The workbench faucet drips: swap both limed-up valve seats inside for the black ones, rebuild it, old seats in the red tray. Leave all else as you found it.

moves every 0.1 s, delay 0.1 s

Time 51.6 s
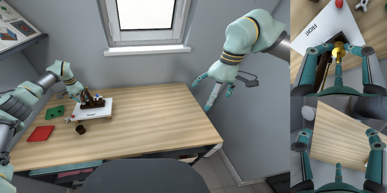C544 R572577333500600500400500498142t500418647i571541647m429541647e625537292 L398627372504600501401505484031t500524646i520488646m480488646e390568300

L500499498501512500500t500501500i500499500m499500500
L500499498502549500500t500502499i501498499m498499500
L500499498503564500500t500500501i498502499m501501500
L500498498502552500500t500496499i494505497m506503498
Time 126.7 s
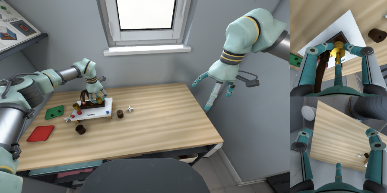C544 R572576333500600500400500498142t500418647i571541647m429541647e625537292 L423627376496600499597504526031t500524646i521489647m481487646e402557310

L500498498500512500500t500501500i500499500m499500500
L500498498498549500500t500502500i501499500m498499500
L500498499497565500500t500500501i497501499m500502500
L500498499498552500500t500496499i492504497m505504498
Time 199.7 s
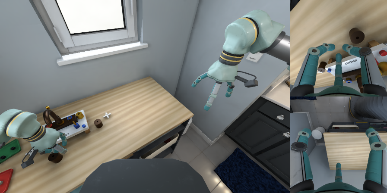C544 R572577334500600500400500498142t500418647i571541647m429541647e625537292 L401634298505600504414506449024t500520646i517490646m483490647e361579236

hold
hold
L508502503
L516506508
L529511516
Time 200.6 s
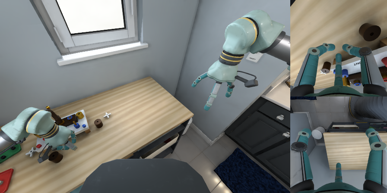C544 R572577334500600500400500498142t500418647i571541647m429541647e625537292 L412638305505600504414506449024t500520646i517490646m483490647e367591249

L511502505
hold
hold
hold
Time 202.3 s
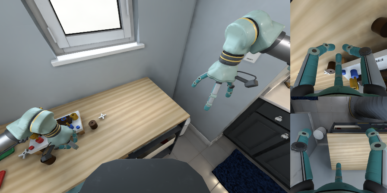C544 R571577333500600500400500498142t500418647i571541647m429541647e625537292 L408640305505600504414506449024t500520646i517490646m483490647e364586245

hold
hold
hold
hold
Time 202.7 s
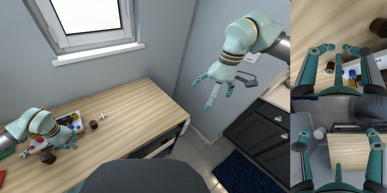C544 R572577334500600500400500498142t500418647i571541647m429541647e626537292 L408640305505600504414506449024t500520646i517490646m483490647e365586246

hold
hold
hold
hold
R500501499 L500498499
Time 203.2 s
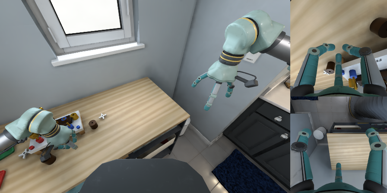C544 R572577333500600500400500498142t500418647i571541647m429541647e625537292 L408640305505600504414506449024t500520646i517490646m483490647e364586246

R501505499e499506501 Le500504503
R501509499e499511501 Le499506504
R501514499e499515501 Le498509505
R500517499e499519501 Le498510505
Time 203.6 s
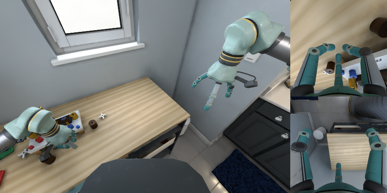C544 R572577334500600500400500498142t500418647i571541647m429541647e625537292 L408638305505600504414506449024t500520646i517490646m483490647e364585246

R500520499e499522502 Le497512506
R500523499e499525502 Le497514507
R500526498e499528501 Le497516507
R500527498e499529501 Le497517508
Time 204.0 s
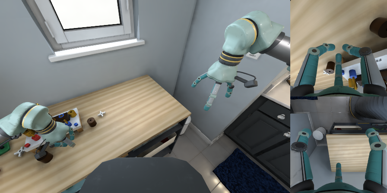C544 R572577334500600500400500498142t500418647i571541647m429541647e625537292 L408631305505600504414506449024t500520646i517490646m483490647e363582247

R501528498e499530501 Le498517508
R501528499e499530501 Le498517508
R501528499e499530501 Le498517508
R500527499e499528501 Le499517508
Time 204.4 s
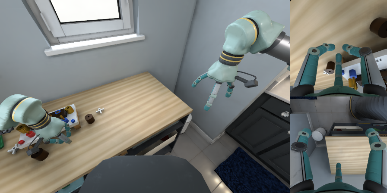C544 R572577334500600500400500498142t500418647i571541647m429541647e625537292 L408621305505600504414506449024t500520646i517490646m483490646e362577249

R500525499e499527501 Le499516508
R500522499e499524501 Le500515508
R500520499e499521501 Le500513507
R501516499e499518501 Le500512506
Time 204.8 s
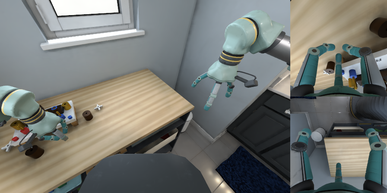C544 R572577334500600500400500498142t500418647i571541647m429541647e625536292 L408614305505600504414506449024t500520646i517490646m483490647e362574251

R501512499
R501508499e499510501 L501500499e500507504
hold
hold
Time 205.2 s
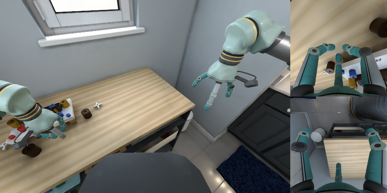C544 R572577334500600500400500498142t500418647i571541647m429541647e625537292 L408610305505600504414506449024t500520646i517490646m483490647e362573252

hold
hold
L498491506
L496482515500499500500
L494469528500498500500
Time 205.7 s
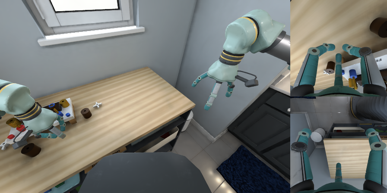C544 R572577334500600500400500498142t500418647i571541647m429541647e625537293 L408609306505600504414506449024t500520646i517490646m483490647e362572254

R500500499 L492459538500497500500
L490451546500496500500
L488446549500496500500e511465542
L484444548500496500500e509454535
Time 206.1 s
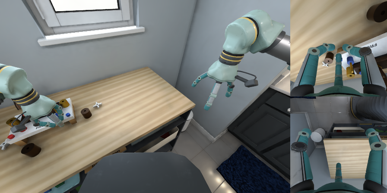C544 R572577334500600500400500498142t500418647i571541647m429541647e625537292 L405598318505600503416506446024t500520646i517490646m483490646e365566265

Re499500501 L478442545501496500500e510446529
L471443542501496501500e510443522
L465443539501496501500e511443518
L458446532501495501500e511444513
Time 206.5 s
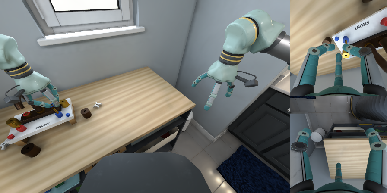C544 R572577333500600500400500498142t500418647i571541647m429541647e625537292 L398581332505600503418506443024t500520646i517490646m483490646e367550273

L452448525501495501500e510447505
L444455513501495500500e507450497
L437463503501495500500e504459491
L431477495501495501500
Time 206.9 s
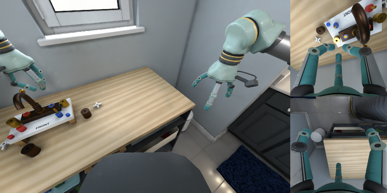C544 R572577333500600500400500498142t500418647i571541647m429541647e625537292 L386568339505600503421506440024t500520646i517490646m483490647e369538274

L427491491501494501500
L427506491501494501500
L430518491500494501500
L437532492500495501500
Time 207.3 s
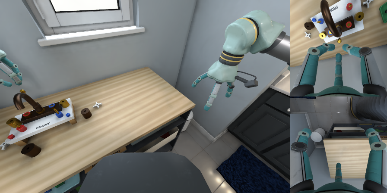C544 R572577333500600500400500498142t500418647i571541647m429541647e625537292 L362564338505600505425507435024t500520646i517490646m483490647e369532270

L444544491500496501500
L450552488500496501500
L454555483
L458556476501496501500
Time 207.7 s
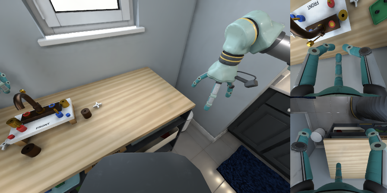C544 R572577333500600500400500498142t500418647i571541647m429541647e625537292 L345578335504600504428506431024t500520646i517490646m483490647e366539268

L461556470501496500500
L462553464501496500500
L461549460500496500500
L459544456500496501500
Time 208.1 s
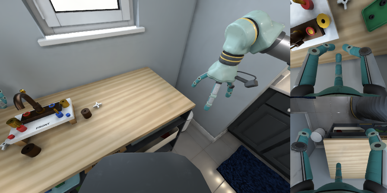C544 R572577333500600500400500498142t500418647i571541647m429541647e626537292 L332595327504600505430506429024t500520646i517490646m483490647e362547261

L457539453500495501500
L456535452500495501500
L457531453500495500500
L463525460500496500500
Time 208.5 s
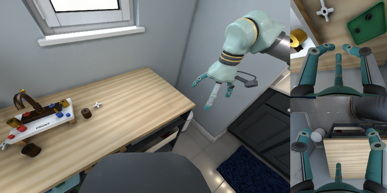C544 R572577334500600500400500498142t500418647i571541647m429541647e626537292 L321606315504600505433506426024t500520646i517490646m483490647e361551255

L471517468500497500500
L482509479
hold
hold
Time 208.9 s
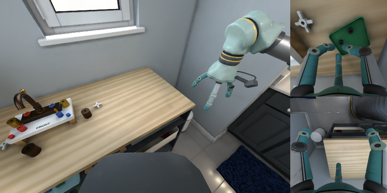C544 R572577334500600500400500498142t500418647i571541647m429541647e626537292 L310614304504600505436506423024t500520646i517490646m483490647e360553253

hold
hold
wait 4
L503498500
hold
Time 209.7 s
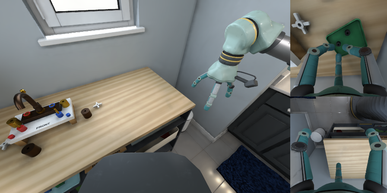C544 R572577334500600500400500498142t500418647i571541647m429541647e626537292 L310614303504600505436506423024t500520646i517490646m483490647e360554253

hold
hold
hold
L502507500
L502516501
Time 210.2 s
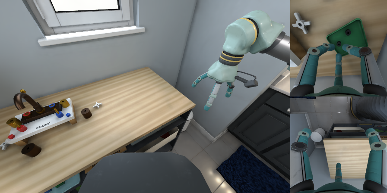C544 R572577334500600500400500498142t500418647i571541647m429541647e626537292 L310614304504600505436506423024t500520646i517490646m483490647e360554253

L502523501501500501500
L502524500t500497500i497502500m503502500
L502518499i496502500m504502500
L502509499500501500500t500496500m504502500
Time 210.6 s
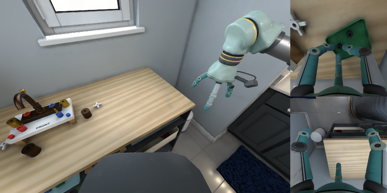C544 R572577334500600500400500498142t500418647i571541647m429541647e626537292 L310621304503600505436506423021t500519646i516491646m484491647e360556253

Lt500496501i496502500m504502500
L501499499500502500500i496502500m504502500
Lt500498500i499500500m501501500
L501497499t500497498i495503497m505503497
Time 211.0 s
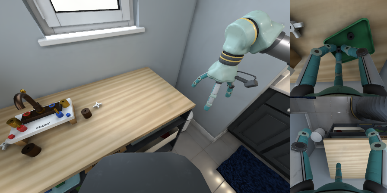C544 R572577334500600500400500498142t500418647i571541647m429541647e626537292 L310622304503600505435506424014t500515647i513493647m487493647e360556253

L501490499500501500500t500493496i490506494m510506494
L503481500t500490495i487508492m514508492
L511469504m513507493
L521461509t500491495m512507493
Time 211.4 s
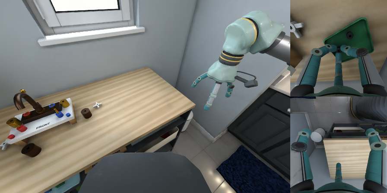C544 R572577334500600500400500498142t500418647i571541647m429541647e626537292 L311620304503600505435506425011t500514646i511494646m489493646e360555252

L534459517
L544461523
L551464527
R501499499 L553465528
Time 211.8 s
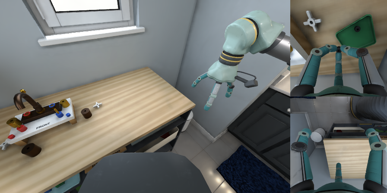C544 R572577334500600500400500498142t500418647i571541647m429541647e626537292 L320608310503600505435506425011t500514646i511494646m489493646e359552249

L553464528
L553464528
L553467527
L552473526
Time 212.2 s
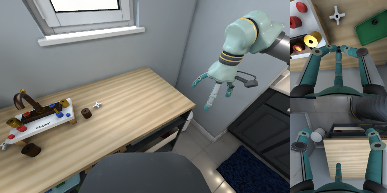C544 R572577334500600500400500498142t500418647i571541647m429541647e626537292 L334599317503600505435506425011t500514646i511494646m489493646e359551250

L544479523
L535485518
L522490510
hold
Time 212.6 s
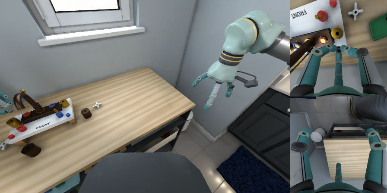C544 R572577334500600500400500498142t500418647i571541647m429541647e625537292 L348592326503600505435506425011t500514646i511494646m489493646e361549255

hold
hold
hold
L501498500
L502498501 B500500501
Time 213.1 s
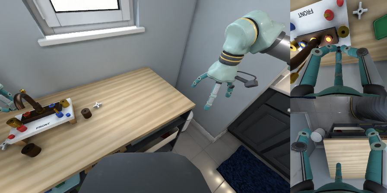C544 R572577333500600500400500498142t500418647i571541647m429541647e626537292 L350592326503600505435506425011t500514646i511494646m489493646e361549256

L503498504501501500500 B500499504
L505499506501502500500 B501499507
L507498510500503500500 B501499509
L510498513500503500500 B501498511
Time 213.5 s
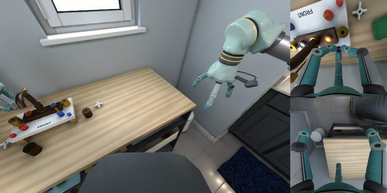C544 R572577334500600500400500498142t500418647i571541647m429541647e625537292 L351591328504600506434506426011t500514646i511494646m489493646e361548257

L512499516500504500500 B501498514
L514498518500504500500 B502497517
L516498521500505501500 B502497519
L518499524500505500500 B502497521
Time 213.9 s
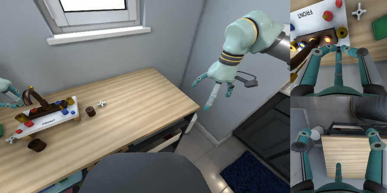C544 R572577334500600500400500498142t500418647i571541647m429541647e626537292 L354592334504600505431506428011t500514646i511494646m489493646e363548263

L520498526500506501500 B502497522
L521498527501506500500 B502497523
L522498528501506500500 B502496523
L524498528501506500500 B503496524
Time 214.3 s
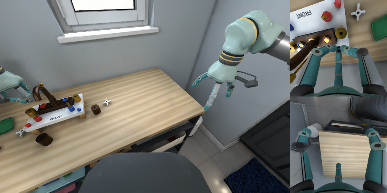C544 R572577333500600500400500498142t500418647i571541647m429541647e626537292 L360592342504600505426506433011t500514646i511494646m489493646e366547270

L525498528500507500500i489507494m511508493 B503496525
L526498528500507500500 B503496525
L525499527500507500500 B502496524
L525498525500506500500 B502497523
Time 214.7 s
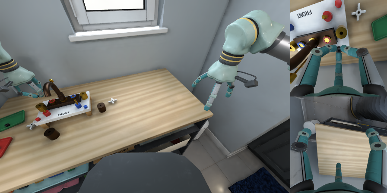C544 R572577333500600500400500498142t500418647i571541647m429541647e625537292 L367592351504600504422506438011t500514646i511494646m489494646e371546279

L525498524501506500500 B502497523
L524498522501506500500 B502497521
L522499521500506500500 B502497520
L522499519500505500500 B502497517
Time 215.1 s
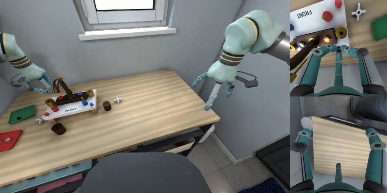C544 R572577333500600500400500498142t500418647i571541647m429541647e626537292 L374591358505600505418507443011t500514646i511494646m489494646e376546286

L519499516500504500500 B502497515
L517498514500504500500 B501498513
L514498511 B501499511
L511498508500503500500 B501499508
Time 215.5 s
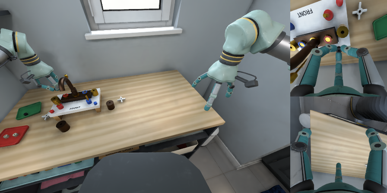C544 R572577333500600500400500498142t500418647i571541647m429541647e625537292 L379591363505600504415506447011t500514646i511494646m489494646e380545291

L508498505 B500499505
hold
hold
hold
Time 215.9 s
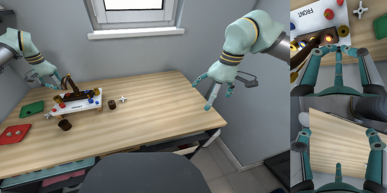C544 R572577333500600500400500498142t500418647i571541647m429541647e625537292 L381591365505600504415506448011t500514646i511494646m489494646e381545293

hold
hold
L504492499500509500500
L507483499500519500500
L513470500500534500500
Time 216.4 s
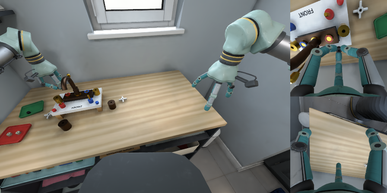C544 R572577333500600500400500498142t500418647i571541647m429541647e626537292 L382590365505600503411506454011t500514646i511494646m489494646e382544293

L517460500500546500500
L521453501500555500500
L522451501500560500500
L523455501500562500500
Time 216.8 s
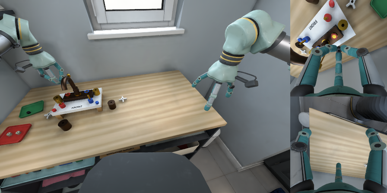C544 R572577333500600500400500498142t500418647i571541647m429541647e625537292 L387578366506600500400506503011t500514646i511494646m489494646e387534296

L523461500500563500500
L523470500500563501500
L523477500500564501500
L523484500500564501500
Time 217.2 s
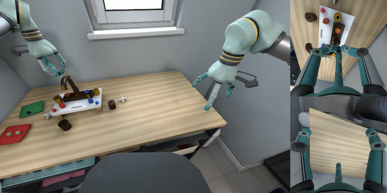C544 R572577333500600500400500498142t500418647i571541647m429541647e625537292 L393569366505600497418506557011t500514646i511494646m489494646e393527299

L523488500500564500500
L523491500500563500500
L523493500500563500500
L523496500500563500500
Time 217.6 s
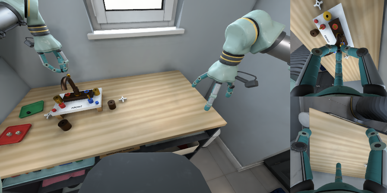C544 R572577333500600500400500498142t500418647i571541647m429541647e625537292 L401565367501600494478506597011t500514646i511494646m489494646e398521301

L523498500500563500500
L523500500500563500500
L522502500500563500500
L522504500500563500500
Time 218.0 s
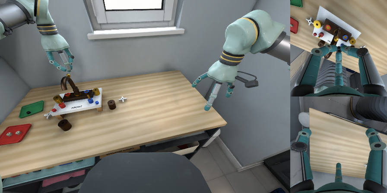C544 R572577333500600500400500498142t500418647i571541647m429541647e625537292 L408565367497600495542506590011t500514646i511494646m489494646e400519301

L521506500500562500500t500490495i490508494
L519512500500556500500
L516520499500546500500
L511529499500531500500e493520504
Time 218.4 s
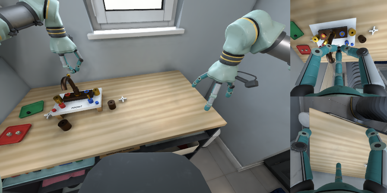C544 R572577333500600500400500498142t500418647i571541647m429541647e625537292 L413567368494600497583506555011t500514646i512494646m489494646e401519301

L506537499
L502541499
L501543499
L500543498
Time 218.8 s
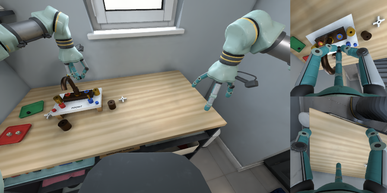C544 R572577333500600500400500498142t500418647i571541647m429541647e625537292 L415580368494600498593507537011t500514646i512494646m489494646e397527302

L501543498
L500538498
L500531498
L500520499
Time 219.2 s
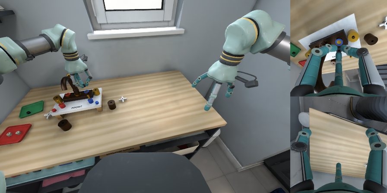C544 R572577333500600500400500498142t500418647i571541647m429541647e625537292 L415592368494600498593507537011t500514646i512494646m489494646e394534302

hold
hold
L500500498
hold
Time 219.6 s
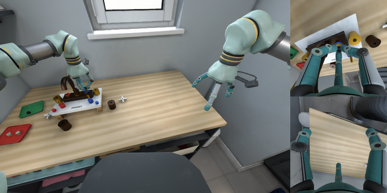C544 R572577333500600500400500498142t500418647i571541647m429541647e625537292 L415595368494600498593506537011t500514646i512494646m489494646e394535303

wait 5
L499499498
hold
hold
hold
hold
L499502499
L498505499
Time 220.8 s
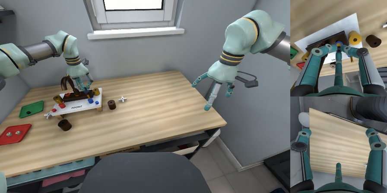C544 R572577333500600500400500498142t500418647i571541647m429541647e625537292 L415595368494600498593506537011t500514646i512494646m489494646e394535302

L498508499
L498508499
L499509499
L500508499
